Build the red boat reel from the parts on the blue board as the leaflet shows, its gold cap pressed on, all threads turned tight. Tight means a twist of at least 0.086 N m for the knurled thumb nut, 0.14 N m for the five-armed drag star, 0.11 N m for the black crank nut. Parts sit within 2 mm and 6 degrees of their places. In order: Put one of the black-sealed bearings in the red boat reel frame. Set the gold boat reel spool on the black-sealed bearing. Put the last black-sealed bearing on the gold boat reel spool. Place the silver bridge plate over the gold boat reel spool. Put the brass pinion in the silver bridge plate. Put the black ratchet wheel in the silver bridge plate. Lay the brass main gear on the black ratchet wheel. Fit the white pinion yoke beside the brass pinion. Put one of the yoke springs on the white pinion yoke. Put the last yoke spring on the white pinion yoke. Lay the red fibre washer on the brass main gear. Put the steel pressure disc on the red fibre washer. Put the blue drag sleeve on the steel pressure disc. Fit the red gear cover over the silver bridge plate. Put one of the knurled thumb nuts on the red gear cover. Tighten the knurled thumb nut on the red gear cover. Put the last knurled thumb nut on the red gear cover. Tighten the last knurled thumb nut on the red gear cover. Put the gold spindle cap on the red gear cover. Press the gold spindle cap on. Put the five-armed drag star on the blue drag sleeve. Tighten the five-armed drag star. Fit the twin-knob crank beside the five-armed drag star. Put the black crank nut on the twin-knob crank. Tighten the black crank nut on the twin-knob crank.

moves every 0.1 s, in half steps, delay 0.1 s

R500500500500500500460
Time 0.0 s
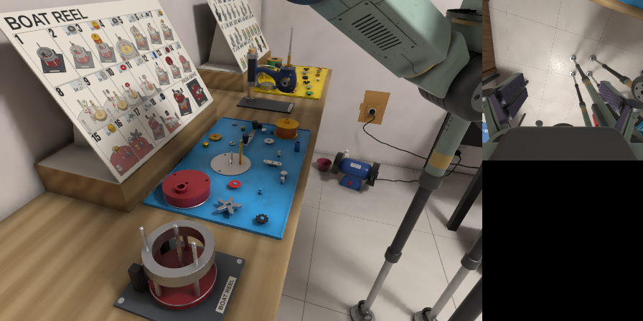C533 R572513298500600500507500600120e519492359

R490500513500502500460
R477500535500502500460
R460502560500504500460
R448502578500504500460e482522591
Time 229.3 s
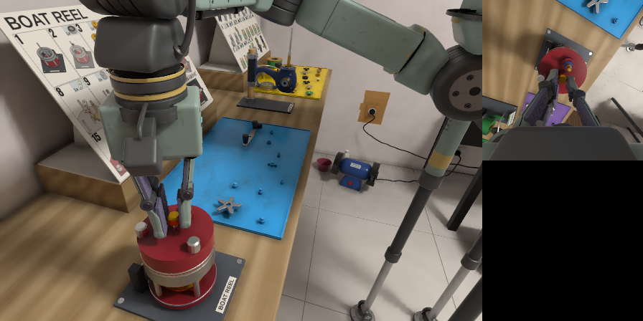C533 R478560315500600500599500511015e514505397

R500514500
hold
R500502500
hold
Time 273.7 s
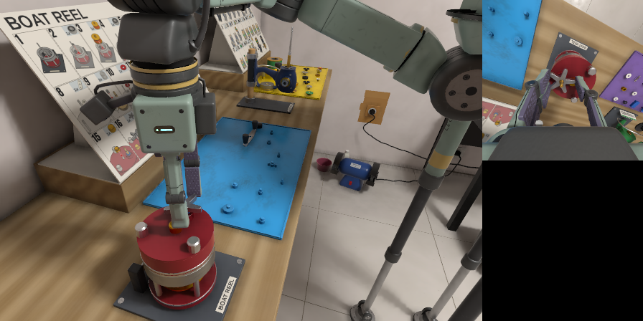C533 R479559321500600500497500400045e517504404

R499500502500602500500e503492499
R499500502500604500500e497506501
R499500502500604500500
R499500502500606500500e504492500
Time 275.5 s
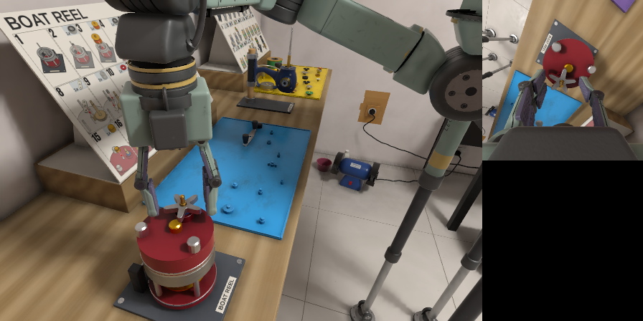C533 R479559322500600500402500479060e517505404

R501444503
R505426519502494501500
R509430540502488501500
R516460567500480500500e527496557
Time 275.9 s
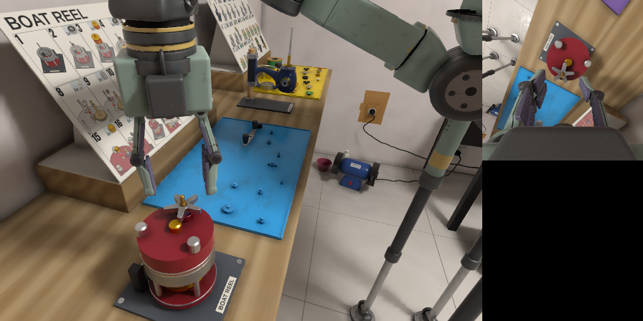C533 R479549323500600500403500477060e519500404

R524496590500474500540e532518581
R525522600500472500540
R525536600501472498540
R524540597501472498540
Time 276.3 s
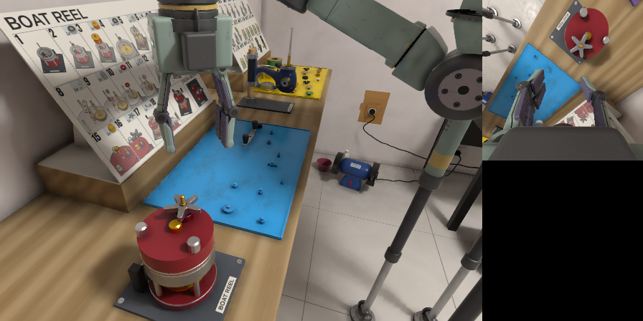C533 R484546341499600500408499461067e526502420

R524540597501472498540
R525540600501472498533
R526538598501472498500e557548573
R523538599501472498500e569530568
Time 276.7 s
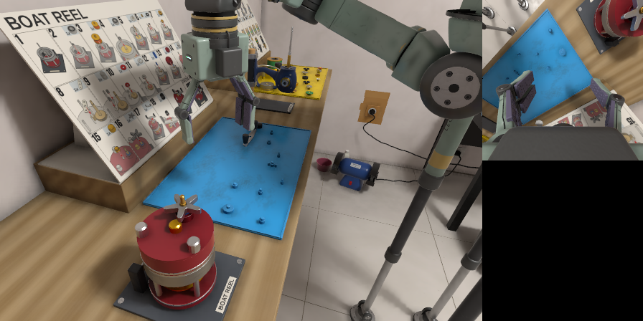C533 R489554362500600500418499442101e537510437

R523538596501474498500e578506557
R525540600500474500500
R525538596500472500500
R525538596501472498500
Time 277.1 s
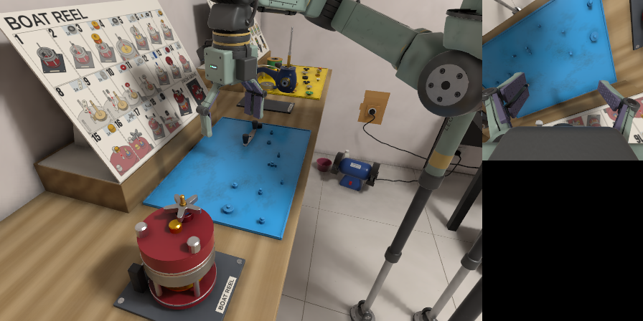C533 R495563384500600499432499427117e554516451

R524538597503472499500
R523538599502472501500
R524538597500472500500
R525540593501474498500
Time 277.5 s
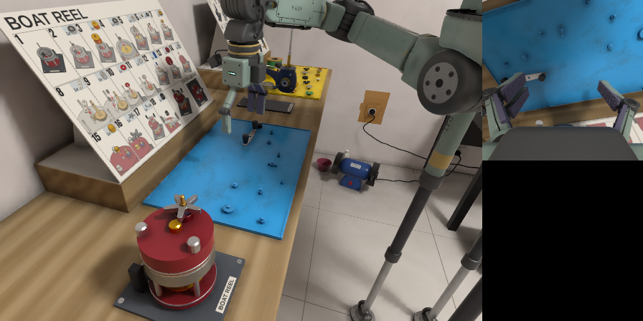C533 R500571405500600500449499414117e571525460

R523544588503476499500
R519542571502480501500e554536511
R510532547500486500500e531528506
R503518523
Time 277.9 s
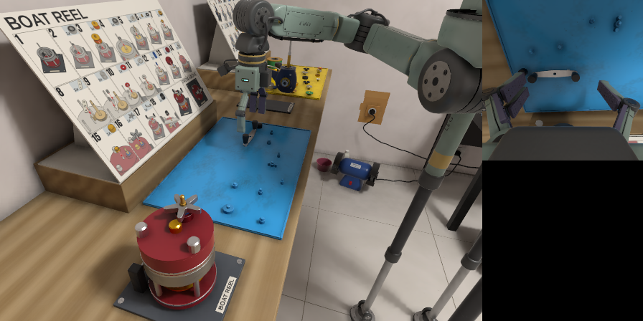C533 R505580424500600500466499406117e585533463

hold
hold
hold
hold
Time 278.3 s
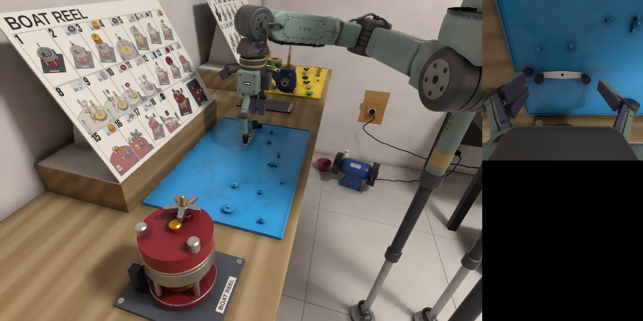C533 R505583427500600500468500405117e587535464

R502514501
R503528499
R503530499
R500522500
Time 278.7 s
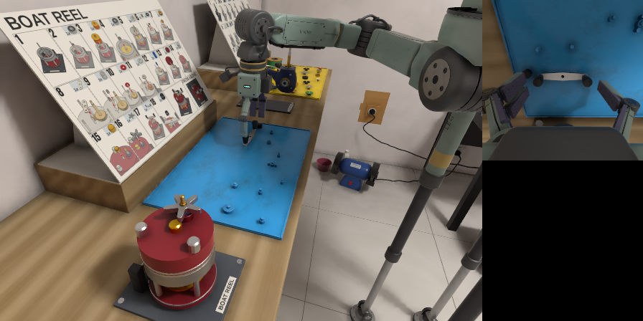C533 R506586427500600500468500405117e587536464

hold
R500504500
hold
hold
R500500500500500500460
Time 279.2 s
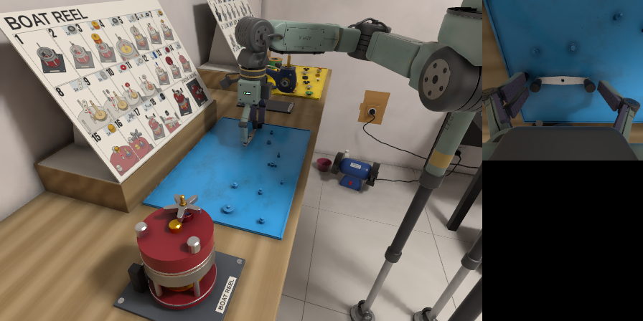C533 R506589427500600500468500405117e588537464

R500500500500500500460
R500500500500500500460
R500500500500500500460
R500500500500500500460
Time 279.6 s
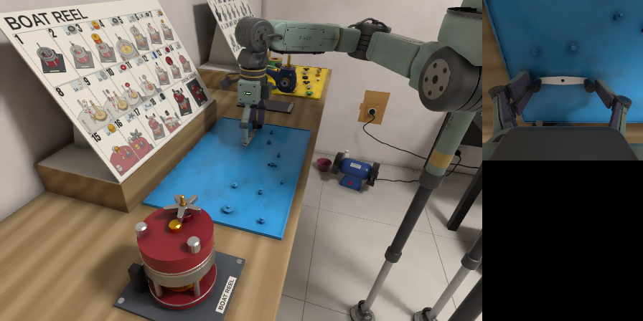C533 R506589427500600500468500405105e588537464

R500500500500500500490
R500500500500500500490
R500500500500500500490
hold
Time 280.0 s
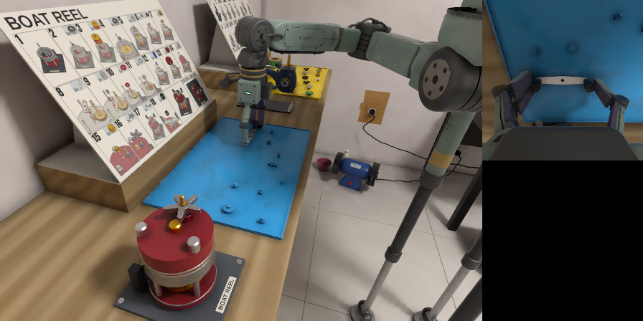C533 R506588427500600500468500405103e588537464

hold
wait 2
R499474497
R499446495
R496426484e484444495
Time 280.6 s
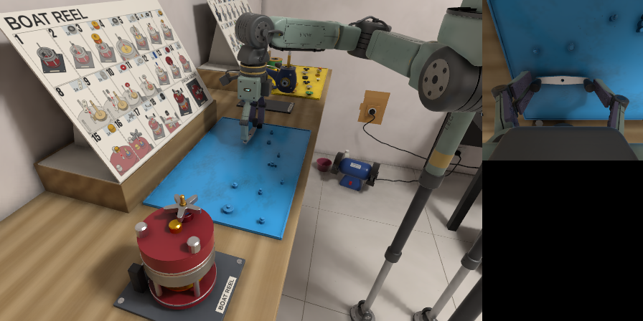C533 R506585426500600500468500405103e587536464

R491420467e476424490
R486426441e461430487
R479438421
R475456407
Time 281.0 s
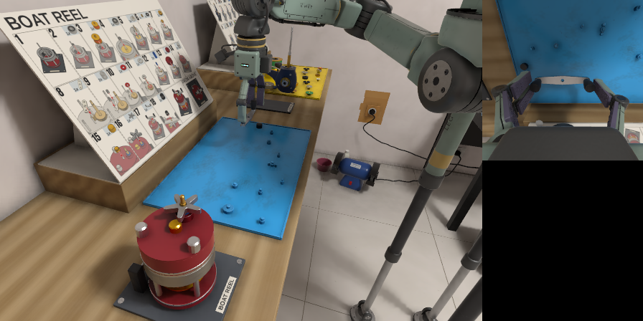C533 R503569417500600500468500405103e582523462

R475466400
R477472401
R476472398
R475472400499498502500
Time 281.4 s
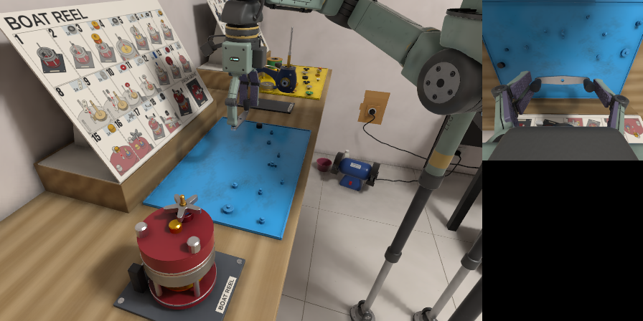C533 R498561395500600500468500405103e566514456

R475472400
R475472400
R475474400e423482441
R474472402e422492436
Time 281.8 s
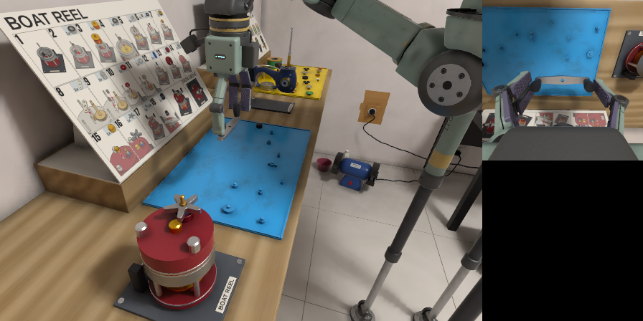C533 R493555373500600501469500405103e549507446

R475472400e426490432
R475472400500498500500
R476472398
R476474398
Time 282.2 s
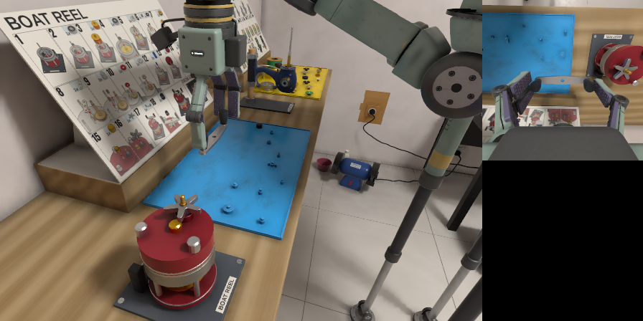C533 R487549352501600501470501405103e533504430

R474476397
R475492400
R477510408
R482526432
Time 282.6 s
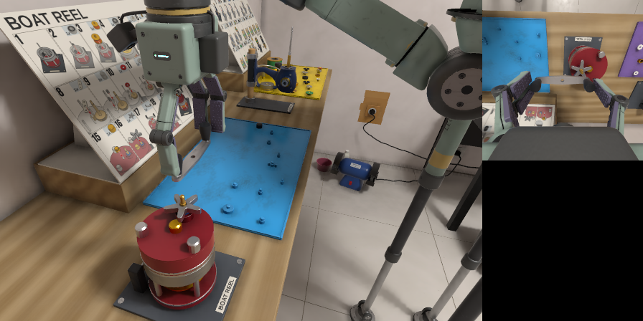C533 R482546330501600501470501405103e522499411

R487534458
R496524484
hold
R500500500
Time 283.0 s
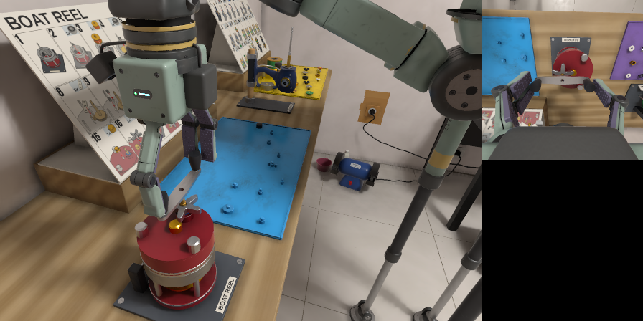C533 R480551322500600500470500405103e518501403

hold
hold
R499504502500498500500
R499508502
R500512500
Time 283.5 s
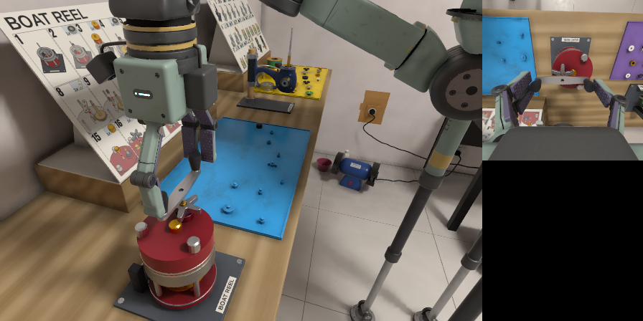C533 R480551322500600500470500404103e518502403

R500512500
R500514500
R500514500
R500510500
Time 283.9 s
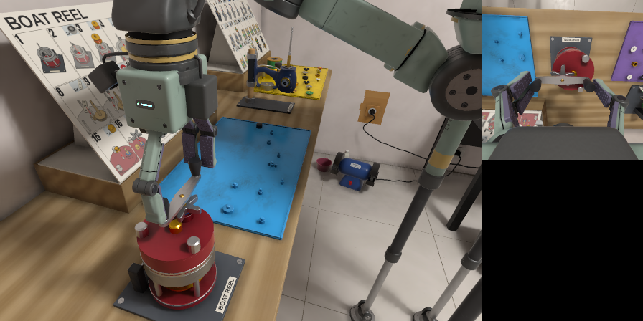C533 R480554322500600500471500404103e517503403

hold
hold
hold
R500498500500500500510
R500498500500500500509
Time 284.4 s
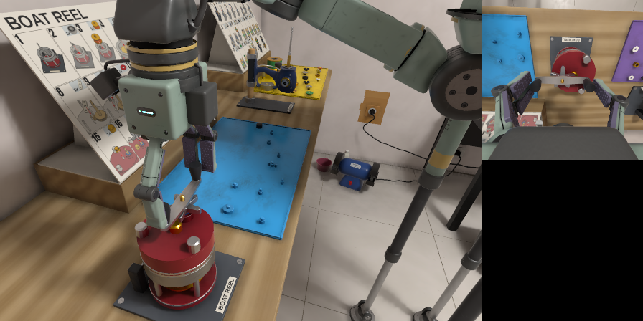C533 R480555322500600500471500404103e517503403

hold
hold
hold
hold
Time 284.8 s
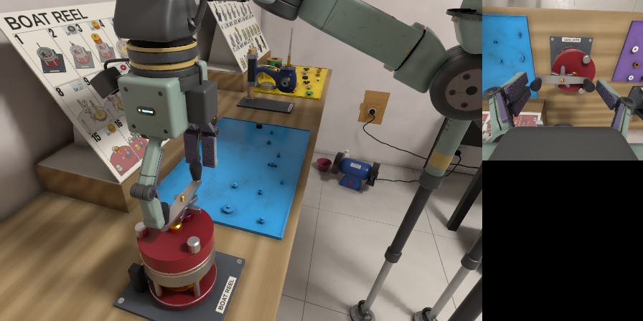C533 R480555322500600500471500404112e517503403

hold
hold
hold
hold
